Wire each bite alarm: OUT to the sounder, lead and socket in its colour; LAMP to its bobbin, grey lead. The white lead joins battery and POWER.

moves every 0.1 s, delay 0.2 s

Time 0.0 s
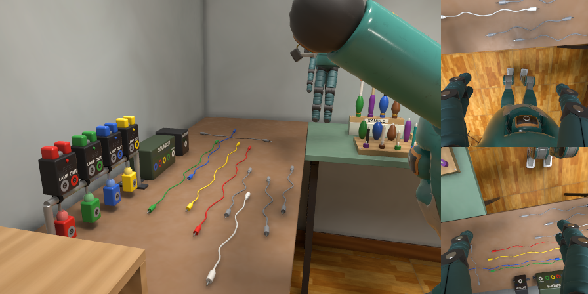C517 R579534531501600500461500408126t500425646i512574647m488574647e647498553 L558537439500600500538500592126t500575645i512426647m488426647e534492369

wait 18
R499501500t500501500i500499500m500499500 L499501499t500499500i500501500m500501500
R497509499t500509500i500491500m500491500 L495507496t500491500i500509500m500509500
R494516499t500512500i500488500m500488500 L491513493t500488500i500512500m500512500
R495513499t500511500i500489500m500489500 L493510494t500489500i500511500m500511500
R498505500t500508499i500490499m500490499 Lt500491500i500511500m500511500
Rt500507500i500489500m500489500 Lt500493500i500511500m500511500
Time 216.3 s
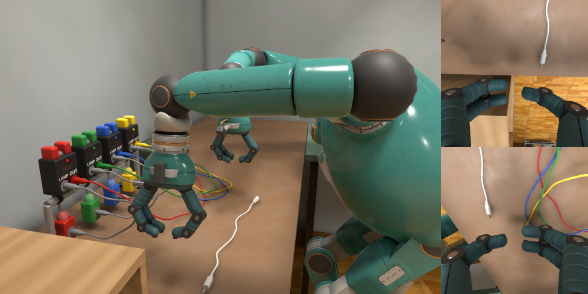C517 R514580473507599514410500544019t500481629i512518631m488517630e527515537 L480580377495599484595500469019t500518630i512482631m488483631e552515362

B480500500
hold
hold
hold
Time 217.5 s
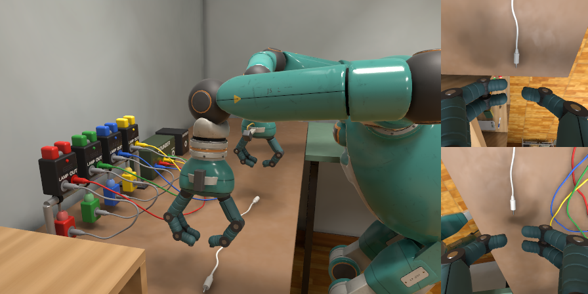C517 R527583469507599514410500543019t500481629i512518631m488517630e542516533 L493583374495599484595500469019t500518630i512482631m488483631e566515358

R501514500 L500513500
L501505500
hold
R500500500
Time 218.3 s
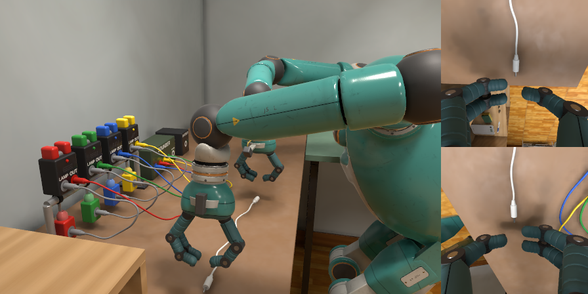C517 R527592469507599514410500544019t500481629i512518631m488517630e541522533 L493592374495599485595500469019t500518630i512482631m488483631e565514358

R493523488 L504522511500499499500
R496520492500501500500 L502519508
R498515496e502506495 L501515504
R499511499 L501511501
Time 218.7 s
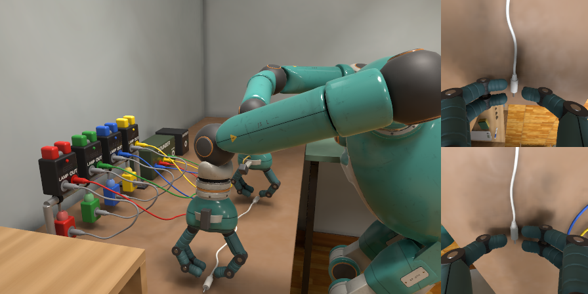C517 R525602463507599514410500544019t500481629i512518631m488517630e542529526 L495601379496599485596499471019t500518630i512482631m488483631e562515359

R500508500 L500508500
R500505500
L500502500500499500500
hold
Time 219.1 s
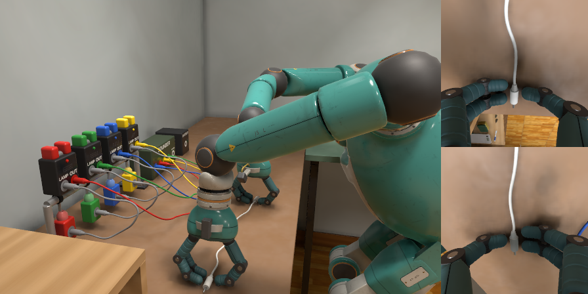C517 R524606463507599514410500544019t500481629i512517630m488517630e542531524 L495605380496599485596500471018t500518630i512483630m488483631e559515360

hold
Rt500504500i500497502m500496500 Lt500497500i500503501m500504500
Rm500495500 Lt500496500i500504501m500505500
Rt500504500i500497501 Lt500496500m500505500
Rt500504500i500496501m500495500 L501502499t500496500i500504501m500505500
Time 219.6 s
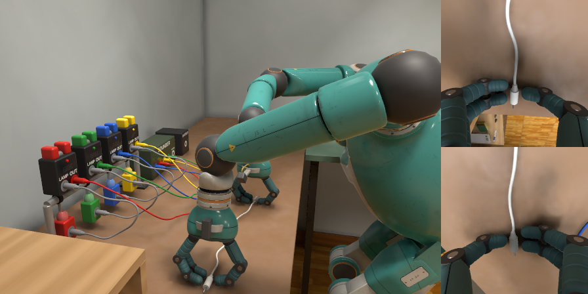C517 R524606463507599514410500544018t500482629i512516629m488517630e542531524 L495605380496599485596500472017t500518629i512484630m488483631e559515360

Rm500495500 Lt500497500i500504501m500505500
Rt500503500i500497501m500495500 Lt500497500m500505500
Rt500498500i500497501m500501500 Lt500502500i500504501m500500499
Ri500497501 Lt500497498i500502500m500504498
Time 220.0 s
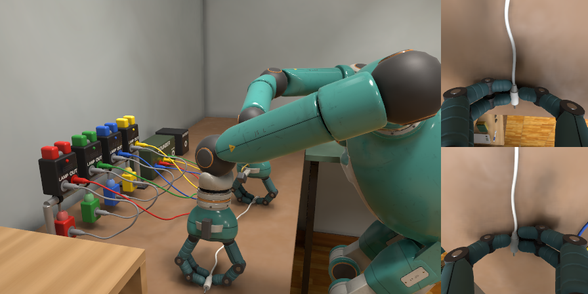C517 R524606463507599514410500544008t500487629i512512629m488511631e542531524 L495605380495599485596500472007t500513629i512489629m488489631e559515360

Ri500496501 Lt500488493i500508496m500511494
Lt500481487i500514492m500517490
Ri500497501 Lt500480485i500516491m500518489
Ri500497501 Lt500480485
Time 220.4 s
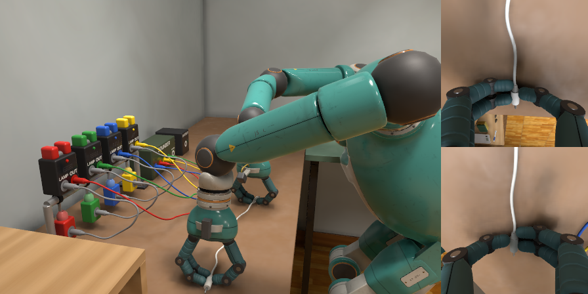C517 R524606463507599514410500544008t500485629i512510629m488512631e542531524 L495605380495599485596500472005t500513629i512491629m488490630e559515360

Ri500497501 Li500515491
Ri500497501 Lm500519488
Rt500505498i500499500m500497498 Lt500480485i500516491
Rt500513493i500493496m500490495
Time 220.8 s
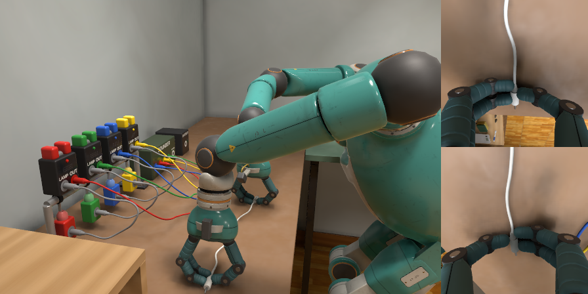C517 R524606463507599514410500544008t500485629i512507629m488512631e542531524 L495605380496599485596500472003t500511629i512492629m488491630e559515360

Rt500520487i500487492m500484491
Rt500520485i500485490m500483489
R501501500t500519486i500484490m500483489 L501500500
R500496498t500519486 L501494502
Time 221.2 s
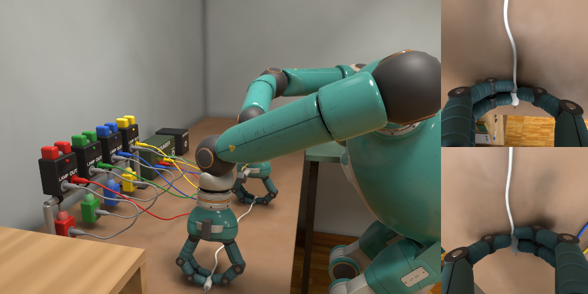C517 R524606463507599514410500544003t500488628i512507629m488511630e542531524 L495605380495599485596500472003t500511629i512492629m488491631e559515360

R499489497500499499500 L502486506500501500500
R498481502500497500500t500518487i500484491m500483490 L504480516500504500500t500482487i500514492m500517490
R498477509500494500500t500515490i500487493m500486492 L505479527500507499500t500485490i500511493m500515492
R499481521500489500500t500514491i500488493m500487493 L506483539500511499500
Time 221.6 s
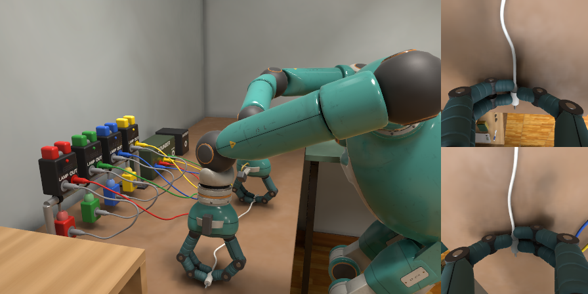C517 R524604462507599514410500544003t500489628i512507629m488511630e542530523 L496603381496599485596500471003t500511629i512492630m488491631e561515360

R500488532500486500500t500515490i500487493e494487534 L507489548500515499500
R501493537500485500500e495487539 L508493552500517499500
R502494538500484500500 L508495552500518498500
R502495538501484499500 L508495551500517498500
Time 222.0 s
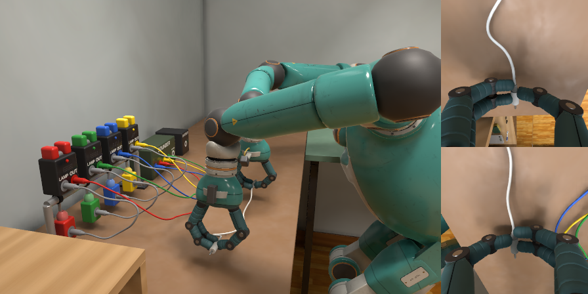C517 R523596470505599515405500531003t500488629i512507630m488510630e541525532 L498596396494599486590499457003t500511629i512492630m488491631e558514361

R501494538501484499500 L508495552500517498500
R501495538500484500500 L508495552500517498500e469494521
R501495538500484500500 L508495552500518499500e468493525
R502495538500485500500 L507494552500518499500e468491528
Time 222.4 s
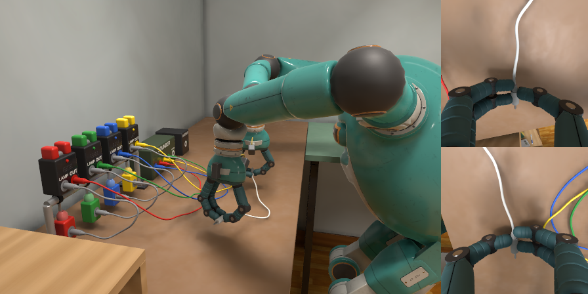C517 R524594486502599516400500507003t500488629i512506630m488510630e540521549 L502593419493599487576497435003t500511629i512492630m488491631e547513367

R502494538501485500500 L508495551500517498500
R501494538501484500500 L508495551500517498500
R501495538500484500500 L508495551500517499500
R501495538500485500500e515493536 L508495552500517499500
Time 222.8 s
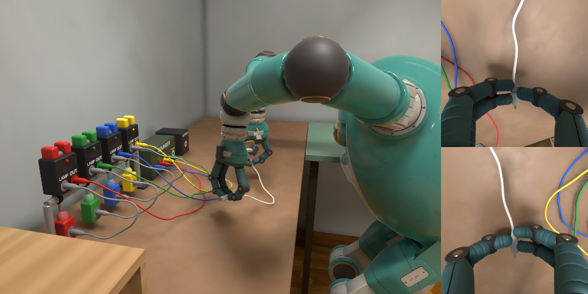C517 R525591503497599515401500484003t500488629i512506630m488510630e543519565 L505591441492599489556495418003t500511629i512492630m488491631e533510379

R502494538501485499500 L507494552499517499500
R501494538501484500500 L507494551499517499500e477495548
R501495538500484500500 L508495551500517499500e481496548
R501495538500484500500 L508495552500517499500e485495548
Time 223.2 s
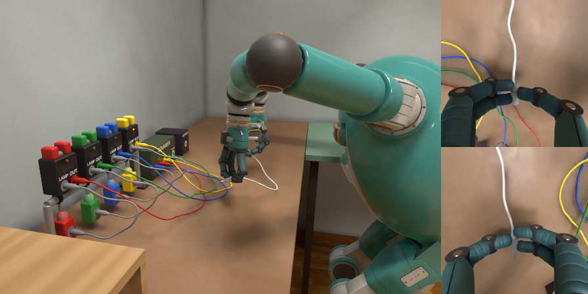C517 R526589519494599514408500462003t500488629i512506630m488510630e549516581 L508589463491599490534493406003t500511629i512492630m488491631e520509397

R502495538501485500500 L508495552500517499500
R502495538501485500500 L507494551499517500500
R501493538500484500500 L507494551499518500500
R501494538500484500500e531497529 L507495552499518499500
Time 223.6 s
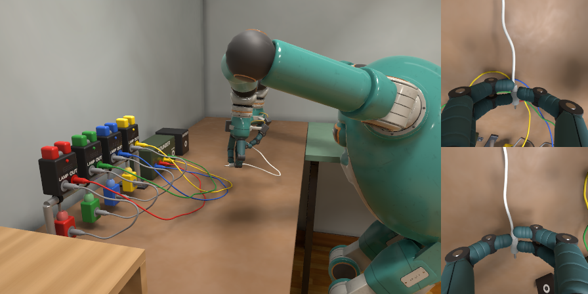C517 R526587535491599513419500441003t500488629i512506630m488510630e559516596 L512587485490599491509492401003t500511629i512492630m488491631e514507419

R501495539501484500500e532495526 L507495552499517499500
R501495538501484500500e533497525 L507494551500517500500
R501495535500485500500e531500521 L507495546500516500500
R501496522500491500500e520498512 L505496529500510500500
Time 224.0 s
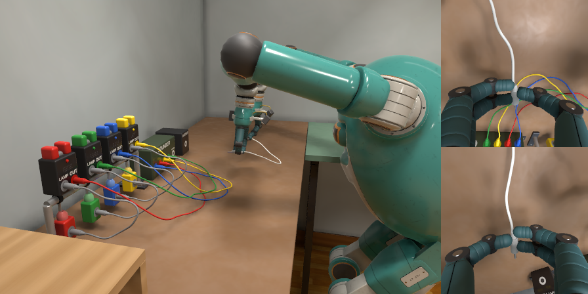C517 R527584552488599510435500424003t500488629i512506630m488510630e573514609 L515584508489599492483490402003t500511629i512492630m488491631e512508440

R500499508 L502500510
hold
hold
hold
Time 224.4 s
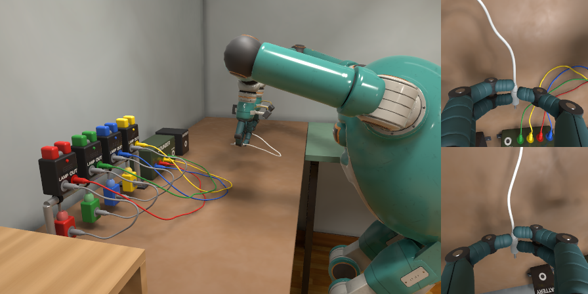C517 R528583562487599508447500415003t500488629i512506630m488510630e582514614 L517583521488599493468489406003t500511629i512492630m488491631e514508452

L500500500
hold
B501500500
B509498499
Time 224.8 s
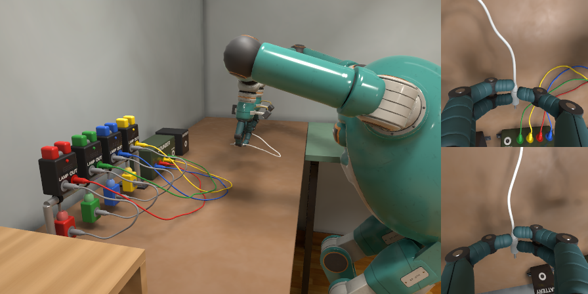C517 R527583562487599509446500416003t500488629i512506630m488510630e581514614 L517583521488599493468490406003t500511629i512492630m488491631e514508452

B522493498
B535489496
R497503503 B541487495
B537488496
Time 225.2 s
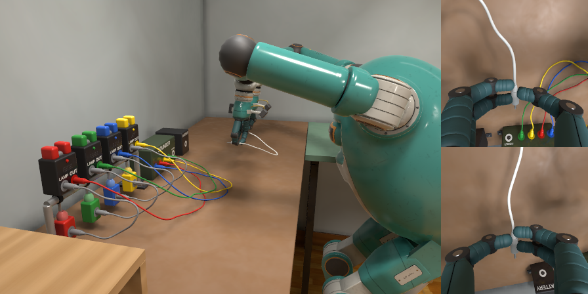C517 R523582565487599509446500416003t500488629i512506630m488510630e578514617 L513582524488599493468490406003t500511629i512492630m488491631e510508454

B523493498
hold
hold
hold
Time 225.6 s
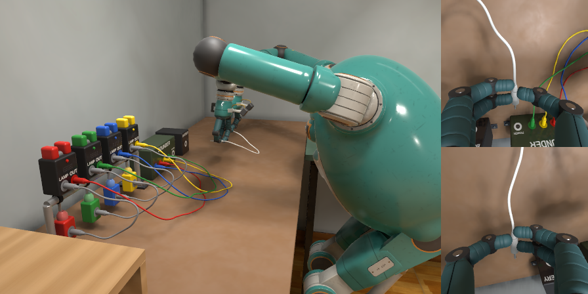C517 R511584574488599508445500416003t500488629i512506630m488510630e567514626 L500583533489599493467489406003t500511629i512492630m488491631e497508464

hold
hold
hold
hold
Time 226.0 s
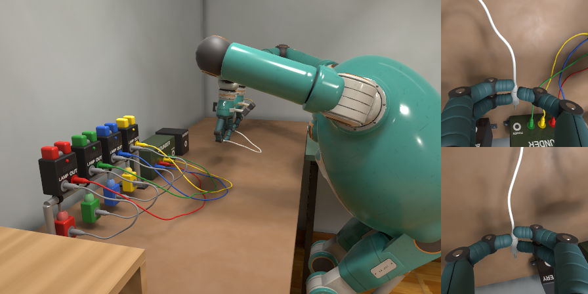C517 R512583573487599509445500416003t500488629i512506630m488510630e567514625 L501583532488599493467490406003t500511629i512492630m488491631e497508464

hold
hold
hold
hold
hold
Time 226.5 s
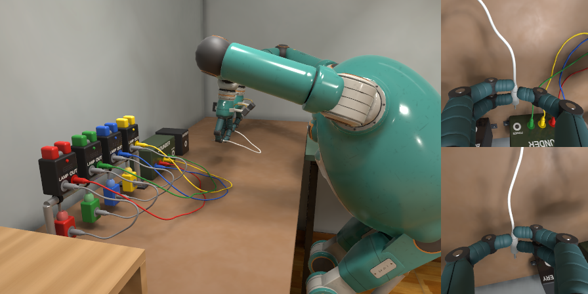C517 R512583573487599509445500416003t500488629i512506630m488510630e567514625 L501583532488599493467490406003t500511629i512492630m488491631e497508464

hold
R490502503 L483505504
R479503506 L466510509
R473505507 L457514512
R473505507 L456515512500500501500e500514512
R476504506500500501500 L461518509t500483489i500512493m500516491
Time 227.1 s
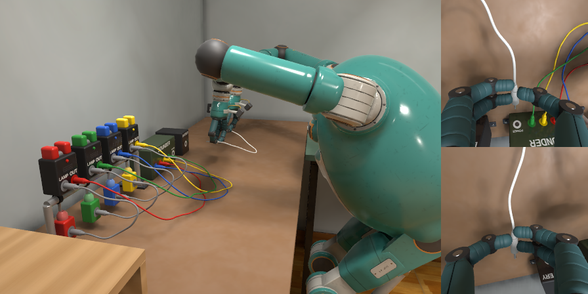C517 R508584575487599509445500416003t500488629i512506630m488510630e565515625 L495585534488599493467490406003t500511629i512492630m488491631e497511465

R480503505 L468521507t500482486i500514491m500517489
R484502504 L477522504t500480485i500516490m500519488
R488502503 L485519502t500482488i500513492m500516490
R493501502 L493510501t500484489i500512493m500515491
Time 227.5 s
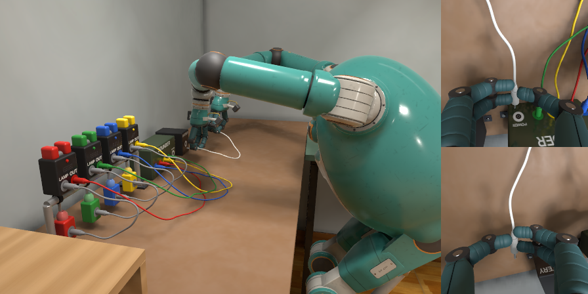C517 R498586577487599509445500416003t500488629i512506630m488510630e560517622 L478593539488599493467489406003t500511629i512492630m488491631e496519470

L498503500
hold
hold
hold
